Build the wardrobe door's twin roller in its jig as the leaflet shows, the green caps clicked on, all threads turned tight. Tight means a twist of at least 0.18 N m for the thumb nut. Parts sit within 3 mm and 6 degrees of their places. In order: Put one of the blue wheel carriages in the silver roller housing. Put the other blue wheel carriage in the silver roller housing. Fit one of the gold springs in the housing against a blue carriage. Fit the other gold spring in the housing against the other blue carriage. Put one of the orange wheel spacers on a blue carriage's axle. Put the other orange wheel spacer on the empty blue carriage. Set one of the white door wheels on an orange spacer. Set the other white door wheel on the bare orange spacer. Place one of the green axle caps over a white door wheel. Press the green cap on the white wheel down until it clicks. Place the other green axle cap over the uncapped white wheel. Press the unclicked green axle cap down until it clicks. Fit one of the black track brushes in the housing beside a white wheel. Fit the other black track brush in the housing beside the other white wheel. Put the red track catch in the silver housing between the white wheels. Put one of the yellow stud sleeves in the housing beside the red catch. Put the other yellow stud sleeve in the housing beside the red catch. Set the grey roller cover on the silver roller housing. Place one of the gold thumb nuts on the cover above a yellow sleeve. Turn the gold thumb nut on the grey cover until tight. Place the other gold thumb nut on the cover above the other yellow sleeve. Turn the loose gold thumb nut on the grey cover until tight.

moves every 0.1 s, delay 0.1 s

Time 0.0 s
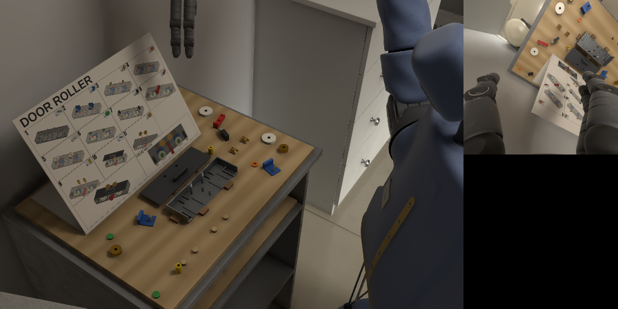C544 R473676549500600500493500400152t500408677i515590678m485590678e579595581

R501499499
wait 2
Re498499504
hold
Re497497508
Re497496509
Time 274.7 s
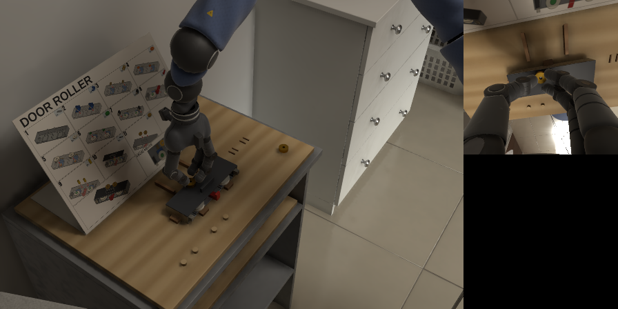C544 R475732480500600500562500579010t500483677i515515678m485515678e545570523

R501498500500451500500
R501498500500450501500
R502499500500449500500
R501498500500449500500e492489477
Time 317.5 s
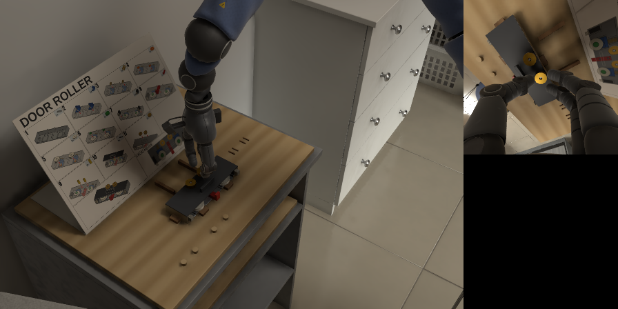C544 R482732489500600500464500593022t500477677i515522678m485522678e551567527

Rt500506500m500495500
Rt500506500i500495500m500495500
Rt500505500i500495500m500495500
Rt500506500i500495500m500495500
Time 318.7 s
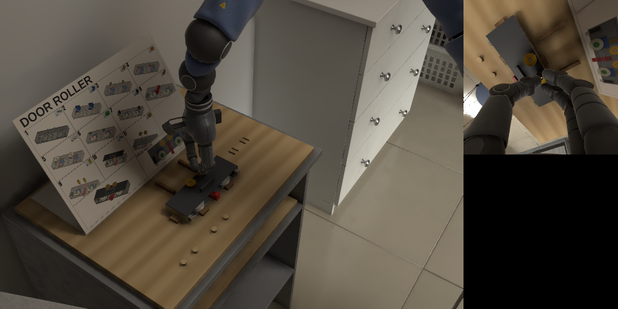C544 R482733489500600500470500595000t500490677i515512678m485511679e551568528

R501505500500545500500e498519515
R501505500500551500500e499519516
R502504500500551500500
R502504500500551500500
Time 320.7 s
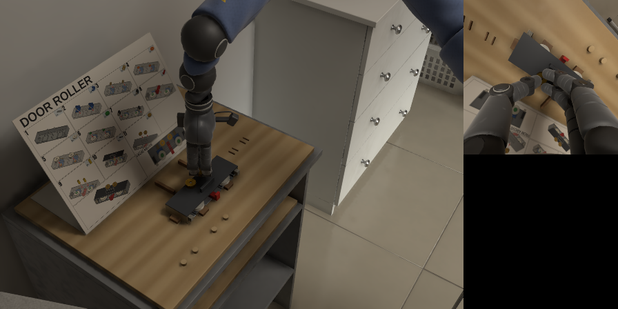C544 R482733489500600501477501403000t500490677i515512678m485512678e556599553

R502504499499549500500
R501504499499549500500e498513504
R501504499499549500500
R501504499500549500500
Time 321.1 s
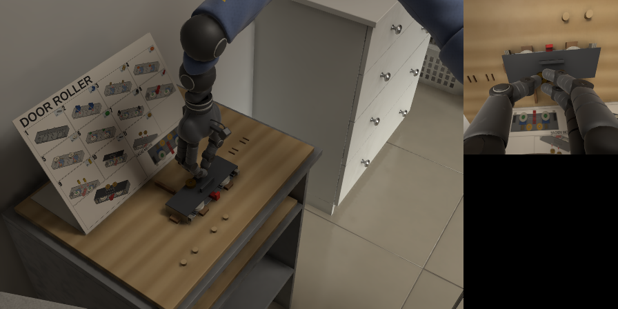C544 R482733489500600500419500441000t500490677i515512678m485512679e556603555

R501504499500549500500
R501504499500549501500
R501504499499549501500
R500503499499540501500
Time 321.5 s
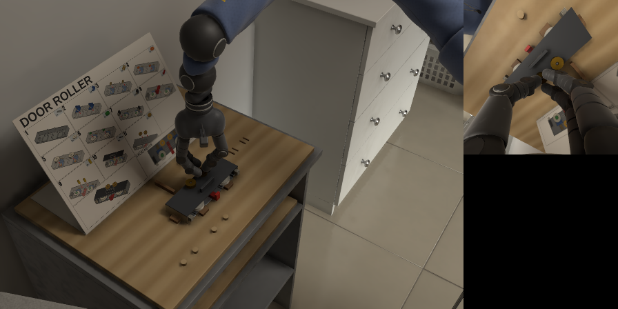C544 R482733489500600501400500509000t500490677i515512678m485512679e557607557

R500503500500521500500
hold
hold
R501502500
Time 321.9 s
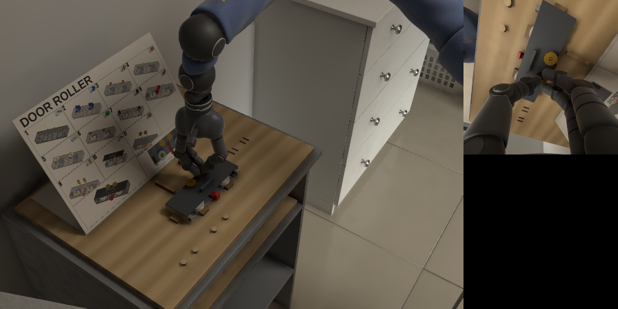C544 R482733489501600500404501527000t500490677i515512678m485511678e556608557

R501500500t500508496i500493497m500493497
R501498500t500500498i500499498m500499498
R501496500500497501500t500494500i500503500m500503500
R501496499500480501500t500494500m500504500
R502496499500461501500t500494501i500504501
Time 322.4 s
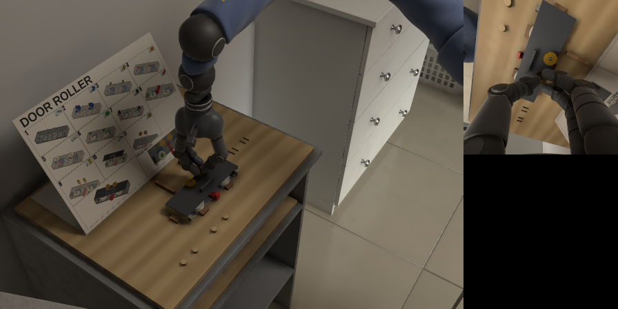C544 R482733489500600500402500522003t500487676i515513678m485512678e557607557

R502498499500452500500t500498500i500502500
R501498500500451500500
R501499500500450501500
R501499500500450501500
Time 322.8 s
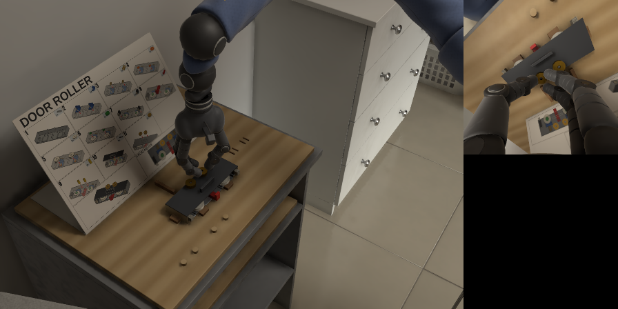C544 R482732489500600500411500454009t500484676i515515678m485515678e557603556

R501498500501450500500
R501498500501450500500
R502499499500451500500e498488493
R502499499500450500500
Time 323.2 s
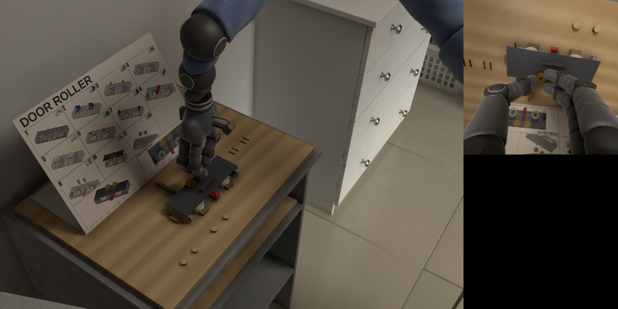C544 R482732489500600501466501406009t500484676i515515678m485515678e556598553

R502498500500450500500
R501498500500450500500
R501498500500451501500
R501499500500451501500
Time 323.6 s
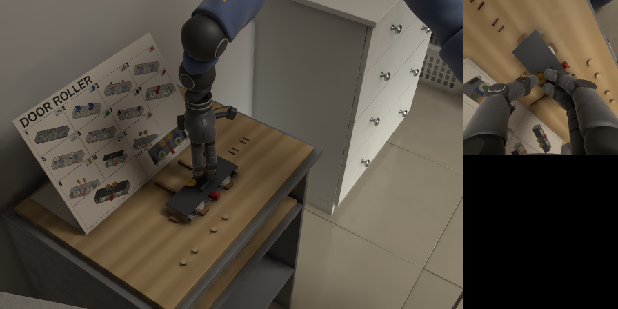C544 R482732489500600501538501407009t500484676i515515678m485515678e556593550

R502498500500450500500
R502498499500450500500
R501498499500451500500
R501499500500450500500e496487490
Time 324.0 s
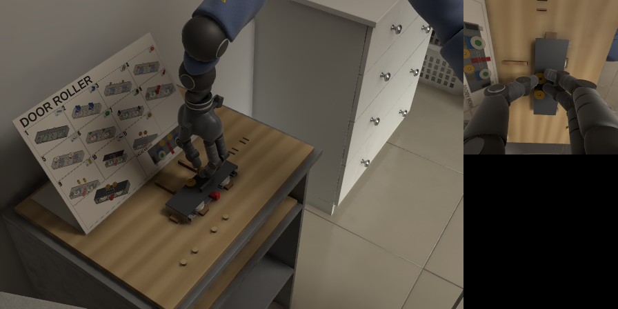C544 R482732489500600501590500457009t500484676i515515678m485515678e555587546

R501499500500450501500
R502498500500451501500
R502498499500451500500
R501498500500450500500
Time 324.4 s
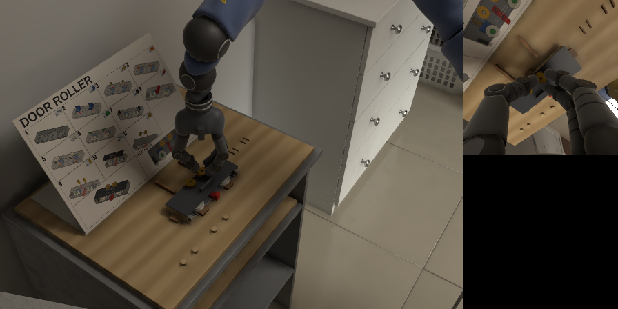C544 R482732489500600501596500528009t500484676i515515678m485515678e554581541

R501498500500450500500
R502498499500451500500e496487487
R502498500500450501500
R501498500500450501500
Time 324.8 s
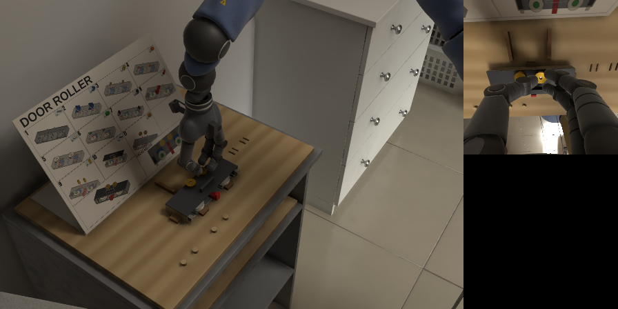C544 R482732489500600501552499586009t500484676i515515678m485515678e553574535

R501498500500450500500
R501499500500451500500e493488483
R501499500500451500500
R501498500500450500500
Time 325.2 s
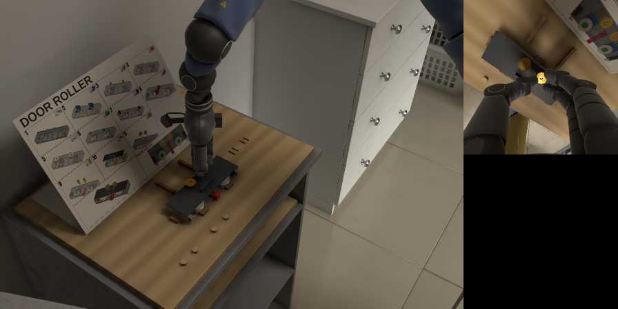C544 R482732489500600501481499598009t500484676i515515678m485515678e551568527

R502499500500456500500
R502503500499475500500
R501505500
R501504500
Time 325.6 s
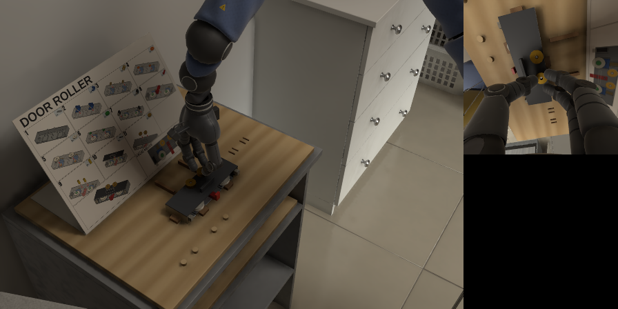C544 R482733489500600500435500576009t500484676i515515678m485515678e550566524

hold
Rt500500501
hold
R501500500501506500500t500498501i500496500m500495500
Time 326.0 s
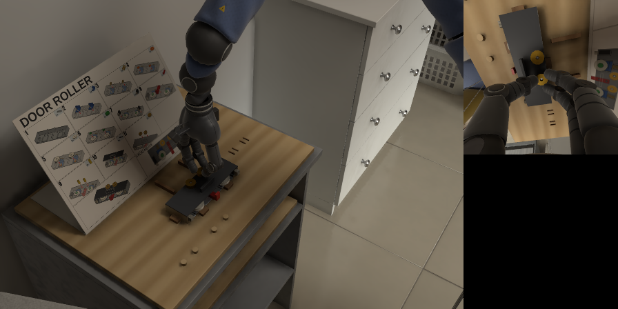C544 R482734489500600500435500576009t500484676i515515678m485515678e550566524

R501500500501525500500
R501501500500542501500i500495500m500494500
R501501500500550501500t500503499i500499499m500498499
R501501500500551500500t500506498i500498499m500498498
